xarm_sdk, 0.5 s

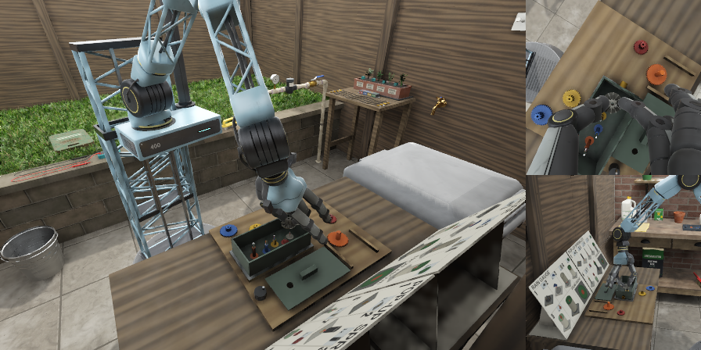R 707 57 966, -8 37 -93, 96 29 4, 14, tips 0 -19 176, 30 94 176, 0 19 179, -30 103 173. Camera 1068 -360 1434, -63 57 -52, 69 73 -3
arm.set_servo_cartesian([707.5, 57.2, 965.6, 177.8, -22.0, 107.6])
arm.set_gripper_position(81)
arm.move_thumb(0.0, -19.0, 175.5)
arm.move_index(30.3, 93.9, 176.3)
arm.move_middle(0.0, 18.8, 178.7)
arm.move_ring(-30.3, 103.3, 172.9)

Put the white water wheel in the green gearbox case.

arm.set_servo_cartesian([708.3, 63.2, 946.4, 177.2, -21.7, 107.8])
arm.set_gripper_position(3)
arm.move_thumb(0.0, -12.0, 172.7)
arm.move_index(30.3, 93.6, 176.1)
arm.move_middle(0.0, 6.6, 173.7)
arm.move_ring(-30.3, 102.8, 172.9)
